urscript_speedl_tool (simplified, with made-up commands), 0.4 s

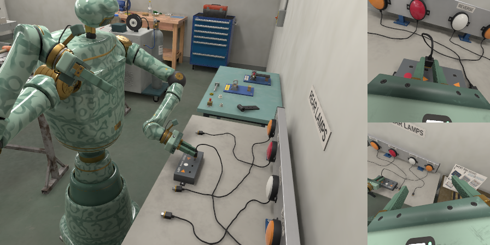R -176 277 651, 86 49 -10, 14 -43 -89, 110. L 82 709 998, 90 36 -23, -25 1 -97, 20. Base. Camera 792, 3 49 87, 100 -6 0

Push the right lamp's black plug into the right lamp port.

right: speedl(in_tool([0.000, 0.000, 0.000, 0.00, 0.00, 0.00]), a=5)
right: rq_move(0)
left: speedl(in_tool([-0.038, 0.003, 0.015, 0.00, 0.00, 0.00]), a=5)
left: rq_move(255)
set_base([0.000, 0.000, 0.000])
